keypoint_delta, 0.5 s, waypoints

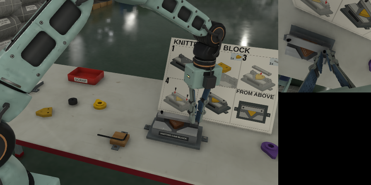R 202 448 668, 1 100 0, 95 -1 30, 14. Base. Camera 530, 1 48 88, 100 -3 0

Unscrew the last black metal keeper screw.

R510502504500500501492500499 B500500501
